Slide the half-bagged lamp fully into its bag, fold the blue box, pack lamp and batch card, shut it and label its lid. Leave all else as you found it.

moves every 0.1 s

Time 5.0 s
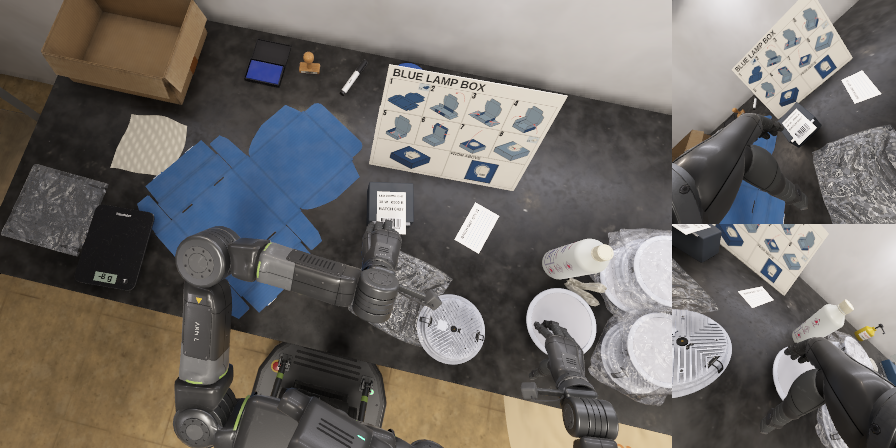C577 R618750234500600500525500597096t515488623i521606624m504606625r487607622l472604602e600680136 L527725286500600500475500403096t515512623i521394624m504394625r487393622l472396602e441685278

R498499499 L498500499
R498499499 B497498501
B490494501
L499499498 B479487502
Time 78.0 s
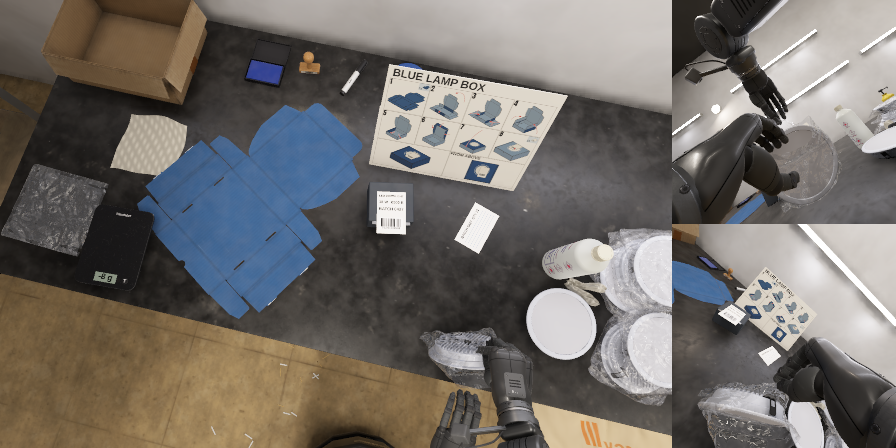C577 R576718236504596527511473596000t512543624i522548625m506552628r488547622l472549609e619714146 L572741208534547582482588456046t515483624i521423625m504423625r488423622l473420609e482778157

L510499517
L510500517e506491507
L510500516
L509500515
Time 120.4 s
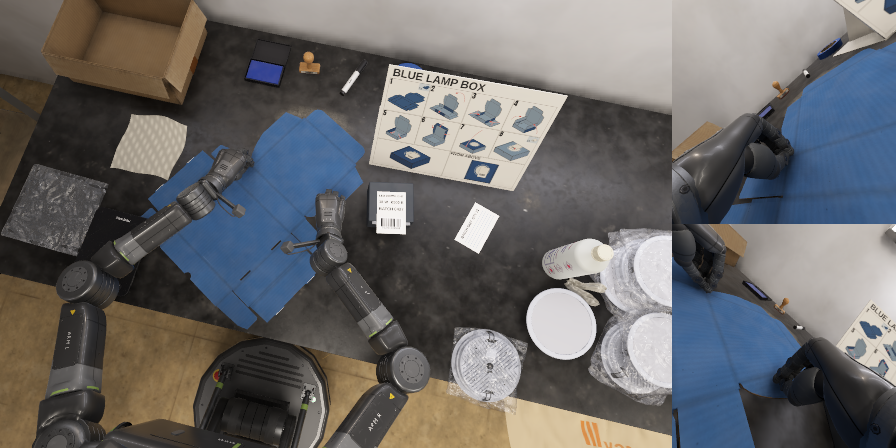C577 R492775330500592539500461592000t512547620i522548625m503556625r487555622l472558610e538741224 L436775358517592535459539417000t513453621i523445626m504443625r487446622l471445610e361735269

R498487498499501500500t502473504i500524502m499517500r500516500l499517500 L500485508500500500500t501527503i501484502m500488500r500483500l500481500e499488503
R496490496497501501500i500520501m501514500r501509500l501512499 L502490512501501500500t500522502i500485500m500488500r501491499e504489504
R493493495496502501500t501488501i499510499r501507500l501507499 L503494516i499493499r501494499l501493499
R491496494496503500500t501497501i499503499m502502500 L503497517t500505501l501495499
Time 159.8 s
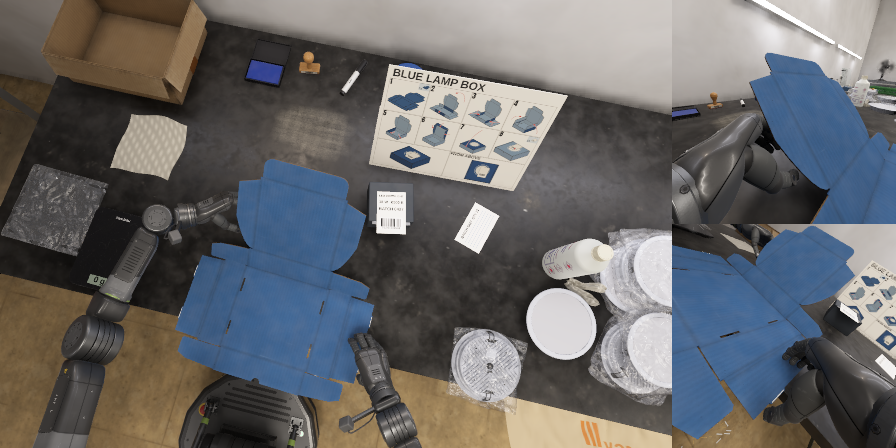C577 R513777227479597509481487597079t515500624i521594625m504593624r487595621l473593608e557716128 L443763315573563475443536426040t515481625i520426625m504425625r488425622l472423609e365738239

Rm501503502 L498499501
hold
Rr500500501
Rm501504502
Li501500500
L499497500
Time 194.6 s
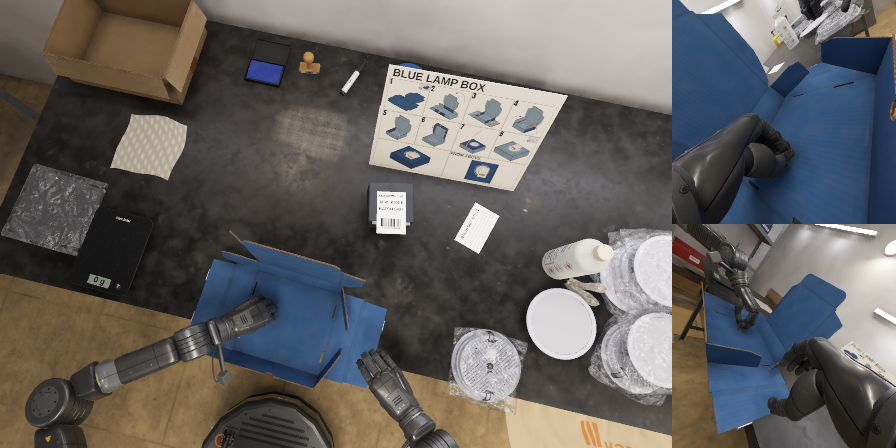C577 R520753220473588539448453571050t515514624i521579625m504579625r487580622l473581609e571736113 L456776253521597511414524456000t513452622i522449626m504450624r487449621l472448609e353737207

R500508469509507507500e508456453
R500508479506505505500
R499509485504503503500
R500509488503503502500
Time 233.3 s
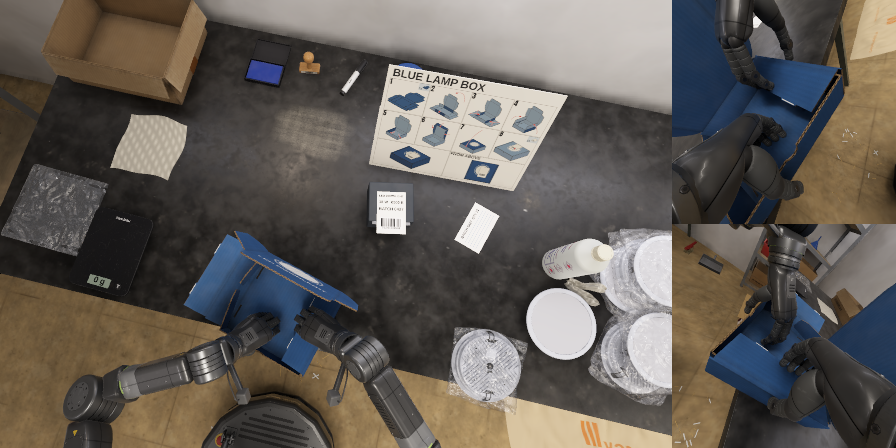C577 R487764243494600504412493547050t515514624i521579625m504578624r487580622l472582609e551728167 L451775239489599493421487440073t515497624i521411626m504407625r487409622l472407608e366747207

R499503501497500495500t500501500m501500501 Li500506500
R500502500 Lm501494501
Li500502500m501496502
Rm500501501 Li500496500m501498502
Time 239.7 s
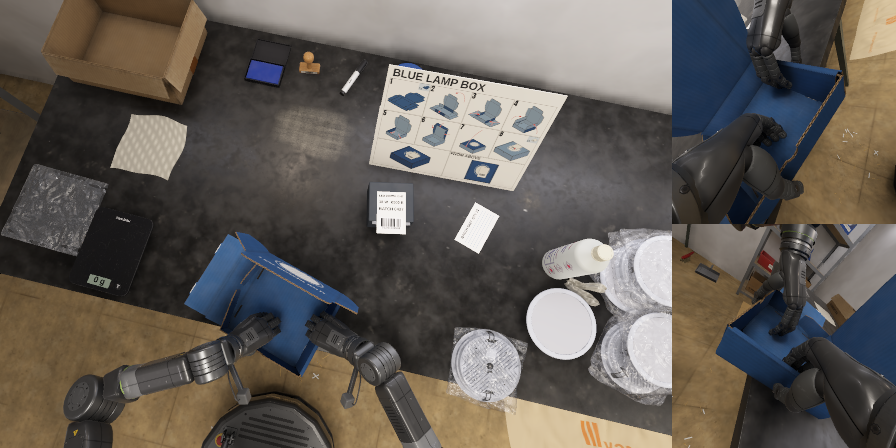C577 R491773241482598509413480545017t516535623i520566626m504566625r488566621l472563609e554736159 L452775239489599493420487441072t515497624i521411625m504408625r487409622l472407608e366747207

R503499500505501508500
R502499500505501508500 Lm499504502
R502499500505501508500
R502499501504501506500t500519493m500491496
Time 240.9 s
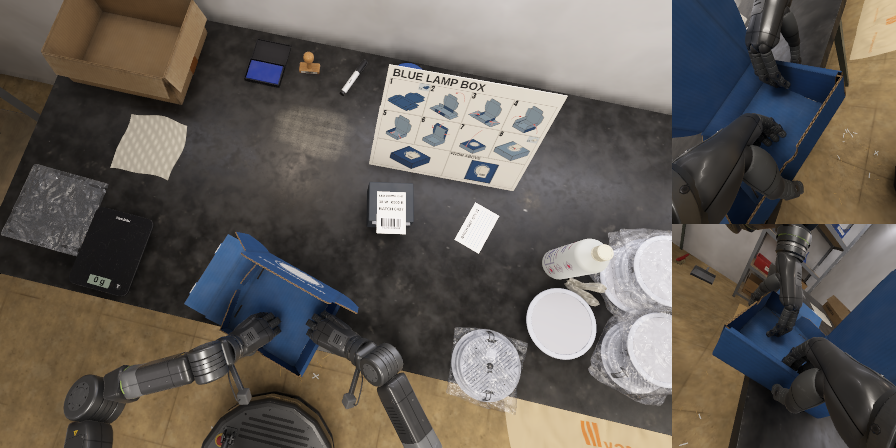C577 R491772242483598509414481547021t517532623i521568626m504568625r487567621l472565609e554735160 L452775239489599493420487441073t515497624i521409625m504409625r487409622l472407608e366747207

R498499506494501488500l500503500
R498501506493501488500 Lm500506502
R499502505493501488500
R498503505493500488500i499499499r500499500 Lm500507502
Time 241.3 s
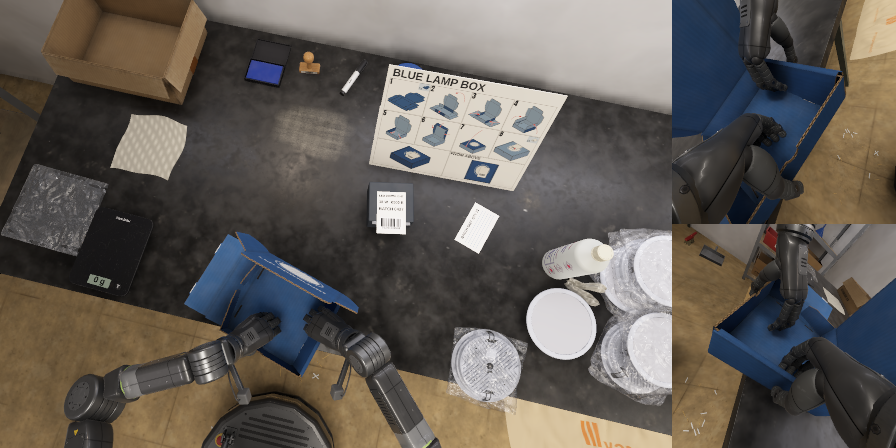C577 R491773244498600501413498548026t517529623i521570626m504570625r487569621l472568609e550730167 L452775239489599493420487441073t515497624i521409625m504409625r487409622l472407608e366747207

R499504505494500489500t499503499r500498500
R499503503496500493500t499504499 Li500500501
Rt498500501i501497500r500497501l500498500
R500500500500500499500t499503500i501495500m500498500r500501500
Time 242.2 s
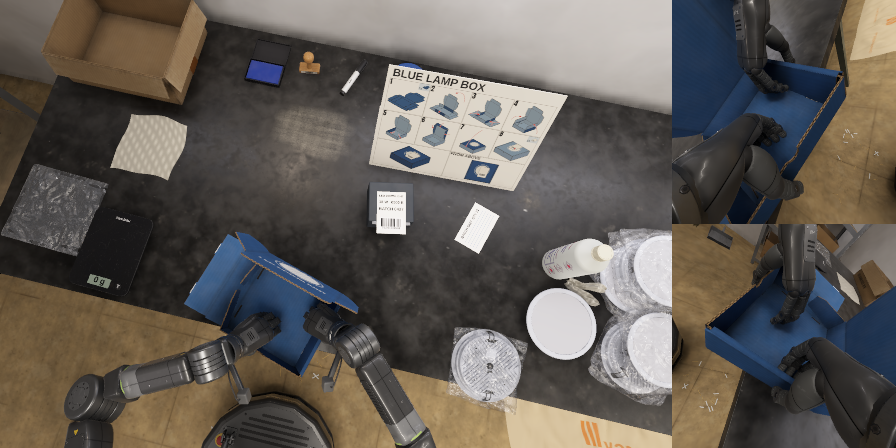C577 R491774245509599495413510548023t516530624i521567625m504568625r487567621l473565609e547727171 L452775239489599493420487441072t515497624i521410625m504410626r487409622l472407608e366747207

Rt500501500i500499500 L494499495t500493500i500502500m500507500r500506500l500505501
Rt500500499 L493481493t500488500i500508500m500512500r500511500l500510501
Rt499500500 L494463492497500502500t500488500i500513500m500512500r500512500l500512501
Rt499500500m500501500 L497449492499502500500t500489500i500512500m500511499r500512500l500511500
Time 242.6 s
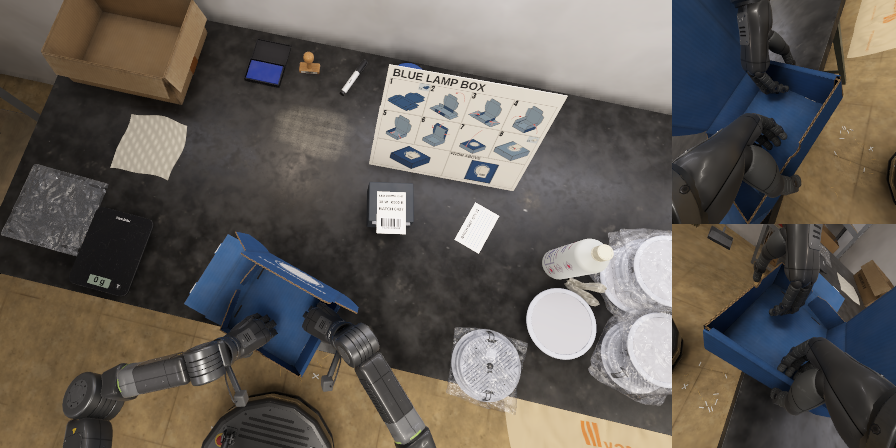C577 R491774245509599495413510548026t516527624i521567626m504568625r487567621l473565609e547727171 L450768237487599490421484441054t515487624i521417625m504420626r487419622l472417609e366744209

Rr500501500 L503458490500507499500t500497500i500510500m500506500r500505500l500505500
L510471490501514498500t500498500i500505500m500504500r500504500l500504500
Rt500501500 L516486490501518497500t500498500i500503500
L518493491502520495500m500501500
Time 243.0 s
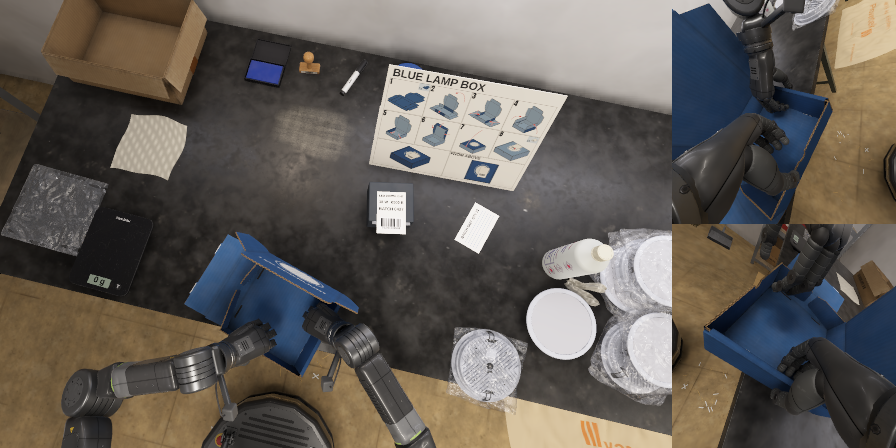C577 R491774245509599495413510548027t516526624i521568626m504569625r487567621l473565609e547727171 L453756234488599493412486454041t515482624i521426625m504426626r487425622l472424609e369739211

Ri500499500 L518497490502520495500t500490498i500505499m500503499
L518497490502520495500t500499500i500501500m500501500
L518497491501520495500m500499500
L518497491501520495500
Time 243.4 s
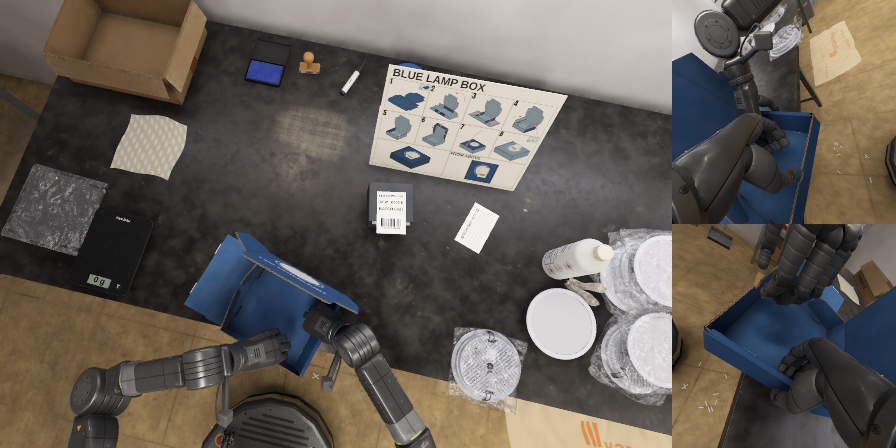C577 R491774245509599495413510548027t516526624i521568626m504569625r487567621l473565609e547727171 L461755230493600498402493480036t515478624i521428625m504428625r487426622l472424609e373740212

L518498491502520495500m500499500
L518497491502520495500
L517497492502520495500
L517497491502520495500
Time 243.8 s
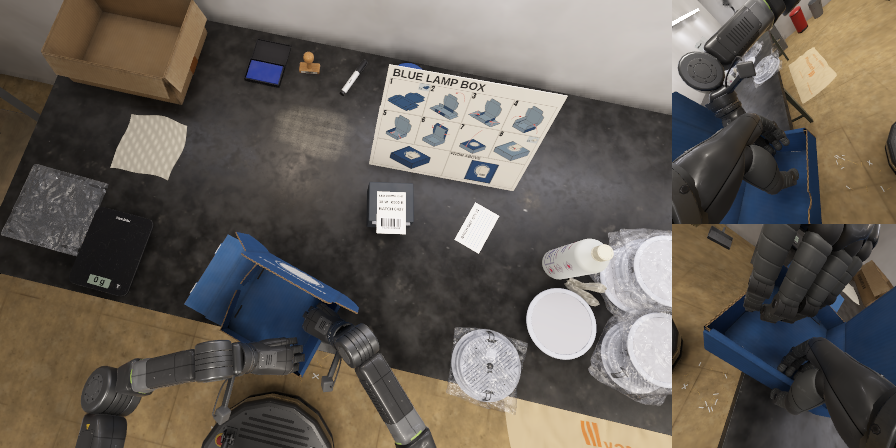C577 R491774245509599495413510548027t516527624i521568626m504569625r487567621l473565609e547727171 L468754228500600502400500507038t515480624i521427625m504426625r487426622l472424609e379740212

Rt499500500 L518497491502520495500
L518497491502520495500
L518500492502520495500
L518505492502520495500
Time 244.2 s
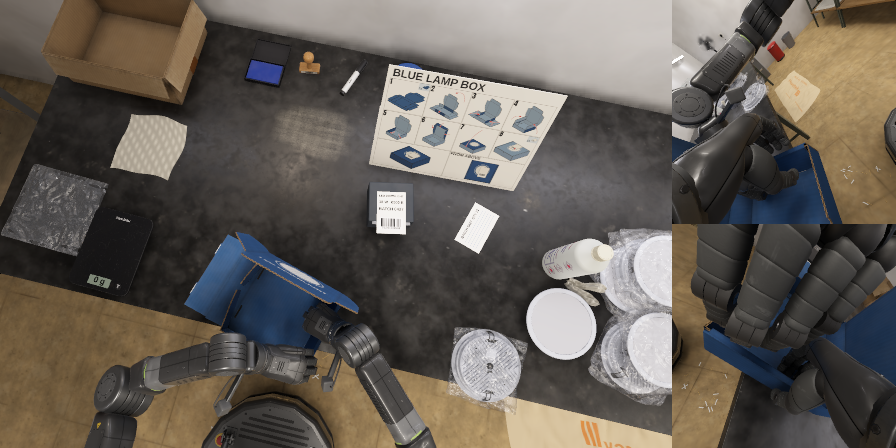C577 R491774245509599495413510548027t515526624i521568626m504569625r487567621l473565609e547727171 L476753225507600504406506534038t515480624i521427625m504426625r487426622l472424609e386740212

L515518496501515496500
L510533500501509498500e506512494
L504540504
L501536504500501499500
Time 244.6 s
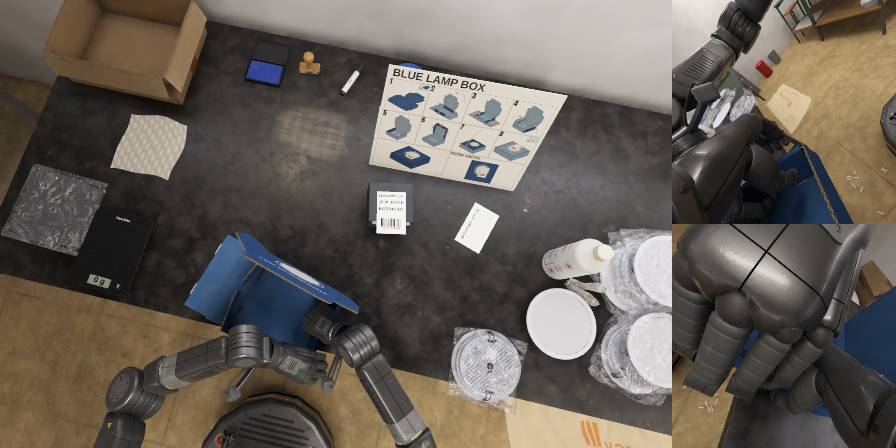C577 R491774245509599495413510548027t515526624i521568626m504569625r487567621l473565609e547727171 L481764224511599504413508548038t515480624i521427625m504426625r487426622l472424609e389744210

L500528503
L499521502
L499513501
L499506500
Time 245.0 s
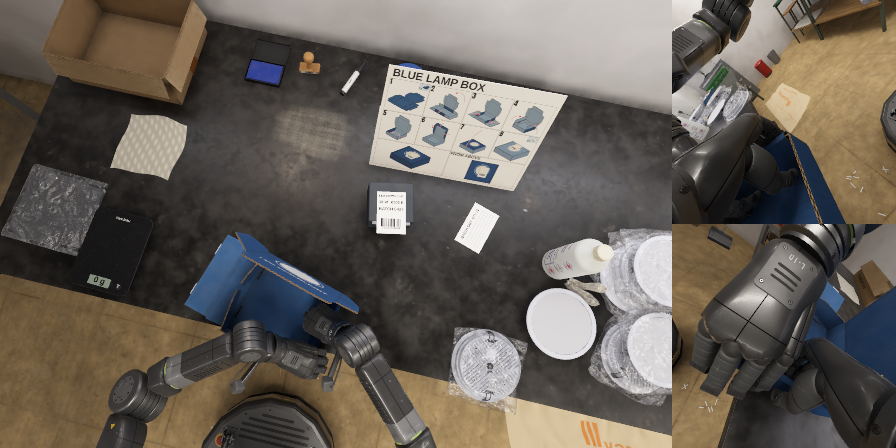C577 R491774245509599495413510548027t515526624i521568626m504569625r487567621l473565609e547727171 L481774226512599503413509548038t515480624i521427625m504426625r487426622l472424609e389749208

hold
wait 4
L498499499
hold
hold
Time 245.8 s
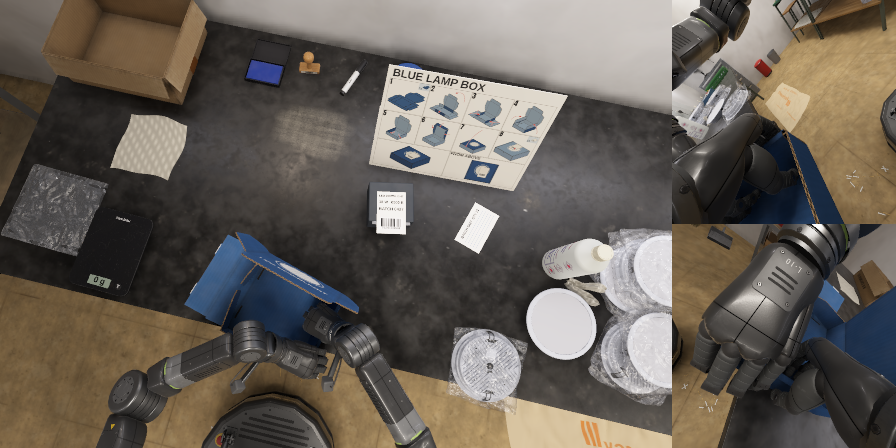C577 R491774245509599495413510548027t515526624i521568626m504569625r487567621l473565609e547727171 L481774226512599503413509548038t515480624i521427625m504426625r487426622l472424609e388749208

hold
R500500499t500503499i500498499m500499500 Lt500497500i500503500m500503500r500504500l500503500
Rt501512497i500493498m500497499r500499500 L500499499t500495500i500505500m500505500r500506500l500505500
R500500498t502522493i499488496m500494498r500498500 L500499498m500505500
R500499498500499500500t503528489i499484495m500492497r500497499 L500500498t500496500i500505500m500505500r500506500l500505500
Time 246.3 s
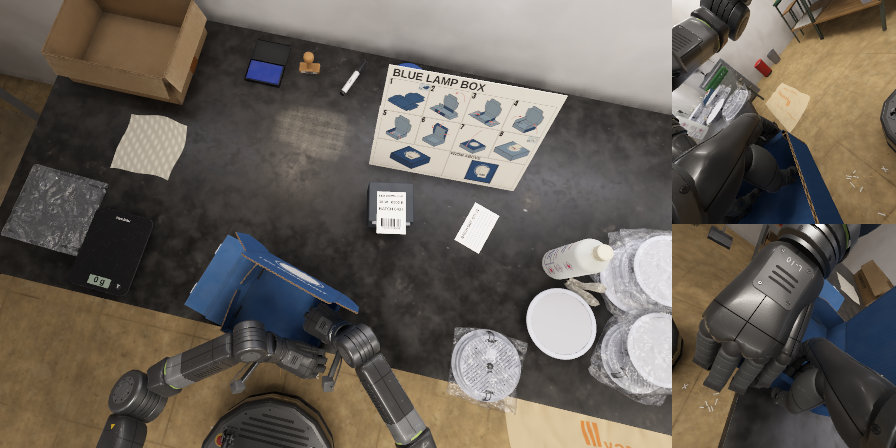C577 R491774245509599495413510548022t515530623i521566625m504567625r487567621l473565609e547727171 L481774226512599503413509548030t515476624i521431625m504431625r487431622l472428609e388749208

Rt503525491r500497499 L500500498t500496500i500505500m500505500r500506500l500505500
Rt503525491m501492498r500497499 L500500498t500501500i500505500m500505500r500506500l500505500
R500498498501500502500i500484495 L501499498502500502500i500505500m500505500r500506500l500505500
R501498498503501505500 L502499498503500505500i500505500m500505500r500501500l500506500
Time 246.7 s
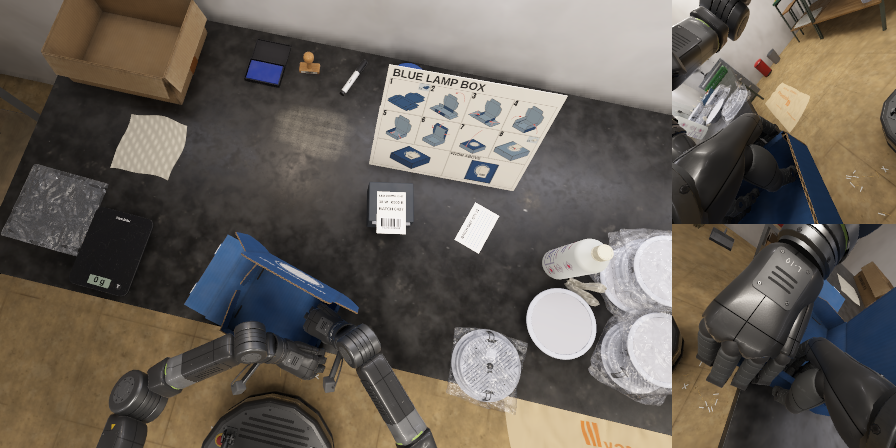C577 R492774245508600496412509547020t515531623i521566625m504567625r487565621l473565609e547727170 L481774225511599504413508548024t515476625i521437625m504437625r487437622l472434609e389749208

R502499498504501506500 L502498498504500506500i500505500m500505500l500506500
R502499497504500506500 L502498498504499506500i500505500m500505500l500506500
R502499497504500506500 L502498498504500506500t500494499i500502499m500501499r500502499l501505500
R502499497504500507500 L502498498503500506500t501485497i500504498m500501499
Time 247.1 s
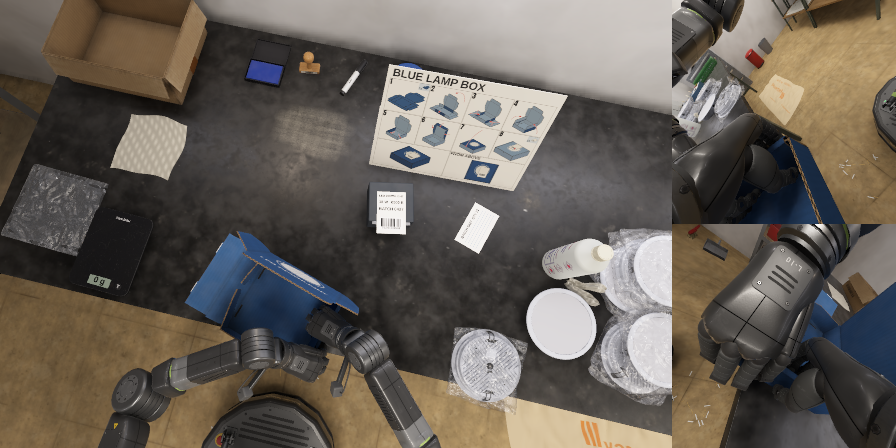C577 R492774244500600501412499548017t516534623i522566625m504567625r487565621l473565609e551730166 L482774225503600509412498548021t515477625i521442626m504441626r487437622l472441609e392746209

R501499498504500507500t501520492i498483495m500492497r501497499 L502498498503500506500t502478494i499507497m500503498r501503499
R501499498503500507500 L502499498503500506500t501478494i499509497m500505498r501502499l500502499
R501499498504500507500t502520492i499483494m500490496r501496499l500497500 L502498498504500506500i499512496m500507497
R501499498504500506500 L501498498504500506500i500512496m500507498
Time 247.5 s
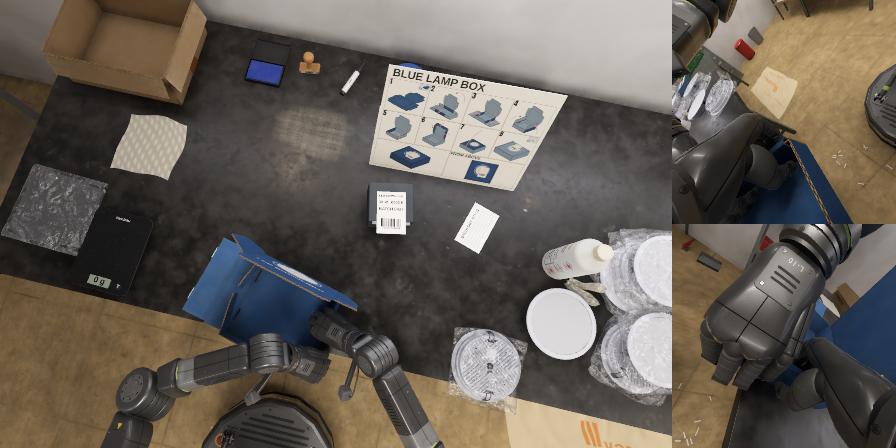C577 R493774244490599505413489548008t515539621i520561624m504563624r488564620l472564609e553733162 L483774224494599513413488548008t516467623i520444624m504443624r488441621l473444609e396743210

R501498498503500504500t503517494i500486495 L500498498i500511496m500506498
Rm500494498l500496499 L499498499501500502500t501486496i500510497
Ri499487495l501496499 Lt501485495m501504499
R498499500i499486495m500493498 L499499499t501484495m501505499
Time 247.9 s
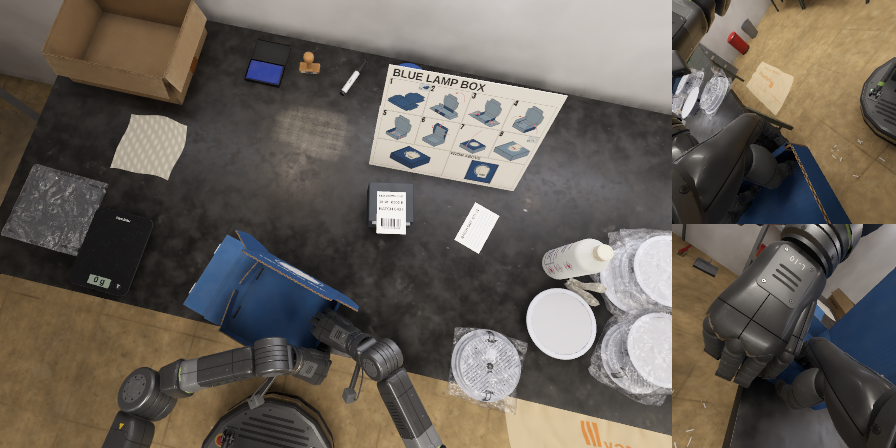C577 R493774244487599508413484547004t515541621i521559624m504560624r488562620l472562609e554735161 L483774224490598515413484547005t516466623i521447624m504446624r488441620l472444609e397742210

Rt502516494r499500501 Lt501483494i499510496
hold
Rt502513495i499490496m500496498l500499500
Rt501504498i500497499m500499499r501500499
Rt500499500i500501500m500501500l500501500
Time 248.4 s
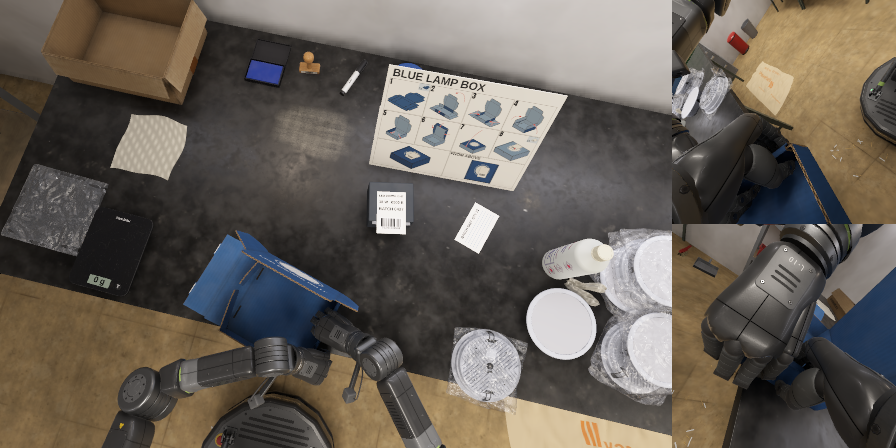C577 R493774244487599508413484547005t515540622i521560624m504560624r488562620l472562609e554734161 L483774224490598515413484547005t516467623i522447624m505447624r488441620l472444609e397742210

Rt500499500i500501500m500501500r501501499l500501500
Rt500498500i500502500m500502500r500503500l500502500
Rt500498500i500502500m500503500r500504500l500503500
Rt500494500i500505500m500505500r500505501l500507500
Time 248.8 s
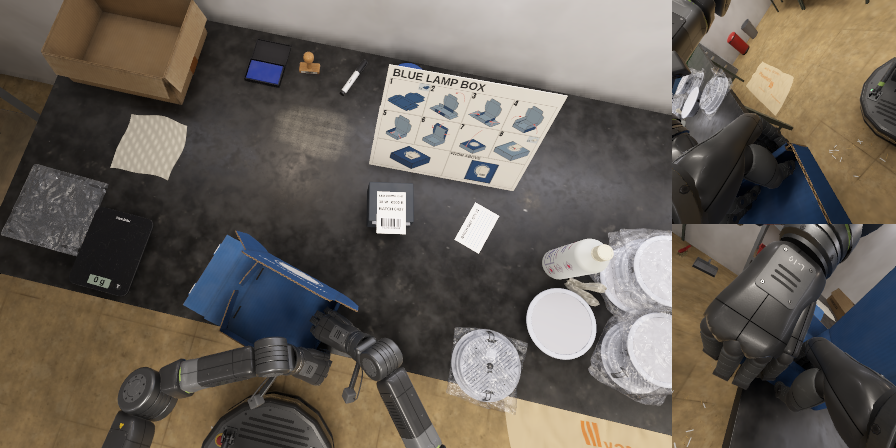C577 R493774244486599508413484547011t515537622i521562625m504563624r488565620l473565609e554735161 L483774224490598515413484547005t516467623i522447624m505447624r488441620l472444609e397742210

Rt500490502m500505501l500507500
Rt500491502i500505501r499502501
Rt500493502m500502501r499501501
R499496499
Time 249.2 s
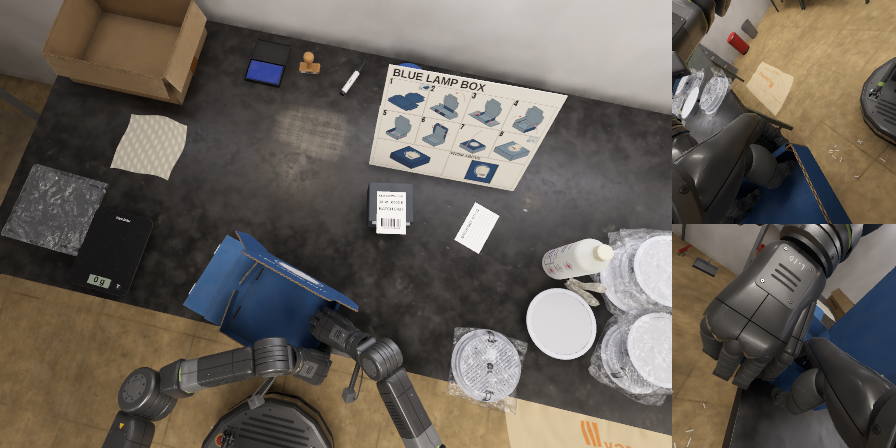C577 R493774244486599508413484547025t515527624i521567625m504567625r488568621l473571609e554735161 L483774224490598515413484547005t516467623i522447624m505447624r488441620l472444609e397742210

R499482499i500501500m500501500
R499465499t500499500e503483504
R499455500e503478505
R499457499499500499500
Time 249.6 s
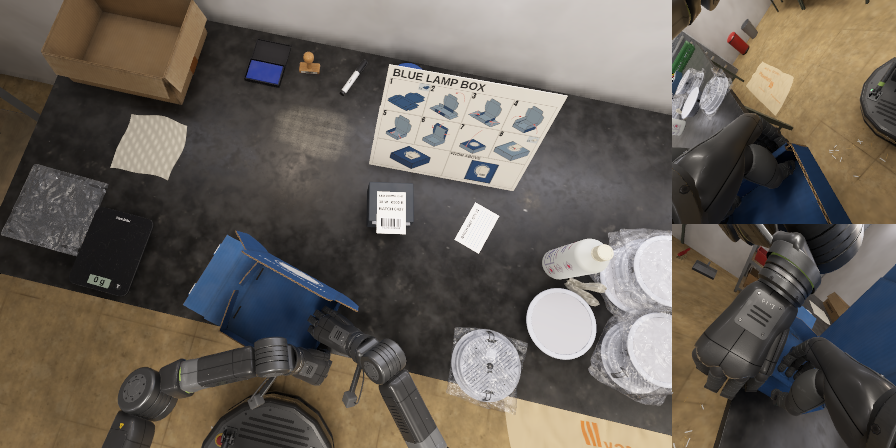C577 R493762244487599508413484547027t515526624i521568625m504568625r488568622l473571609e555729162 L483774224490598515413484547005t516467623i522447624m505447624r488441620l472444609e397742210

R500468499497500495500
R501480499494500489500
R502492499491500485500
R502497499491500484500 Lt501482494i499510497m500505498
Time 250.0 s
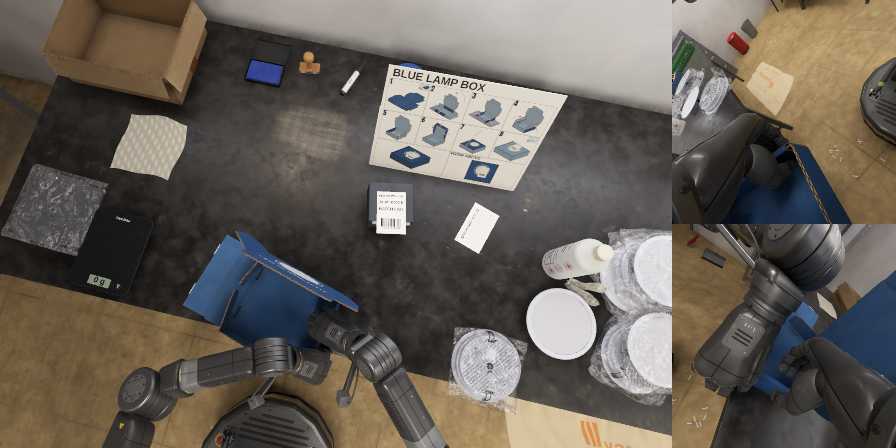C577 R495755243501600499412501548027t515526624i521568625m504568625r488568622l473571609e552722167 L483774224490598515413484547005t516467623i522447624m505447624r488441620l472444609e397742210

R502500499491500484500
R502501499492500485500
R501504499495500490500 L499498499500500499500
R500507499 L499498499499500498500
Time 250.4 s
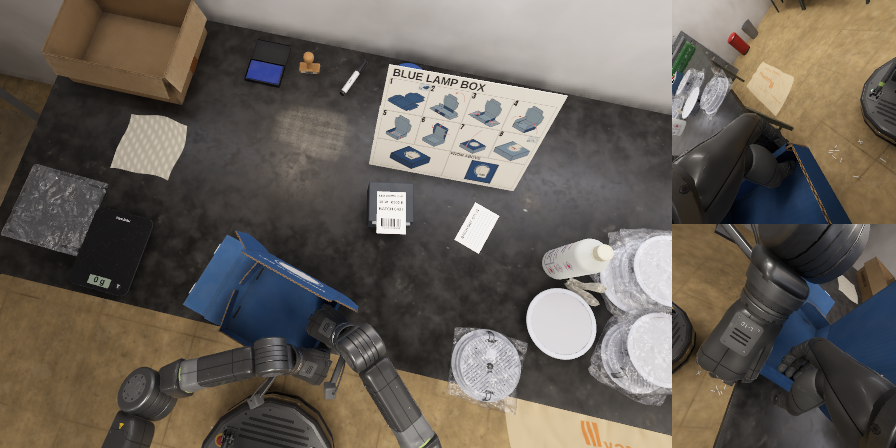C577 R496756243518598491414520547027t515526624i521568625m504568625r488568622l473571609e547716172 L483774224491598515413485547005t516467624i522447625m504447624r488441620l472444609e397742210

R500509499499500499500 L499499499498500497500
R499509499 L499499500498500497500
R499509499 L498499500499500497500
R498509499 L498499500499500497500
